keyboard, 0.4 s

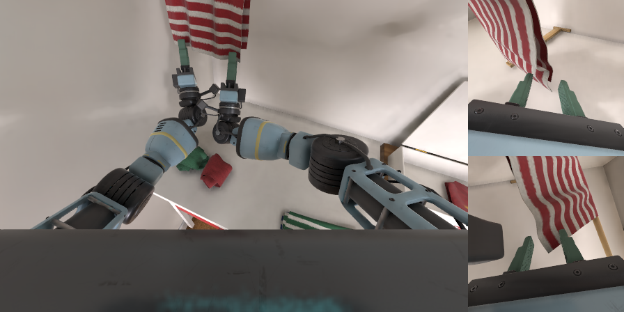R -3 269 526, 8 -70 71, -7 -71 -70, 45. L -157 265 593, -11 -70 71, -12 72 68, 45. Base. Head 0 55. Camera 736, 0 82 57, 100 0 0

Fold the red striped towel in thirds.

R> r11 w1 L> r10 w2
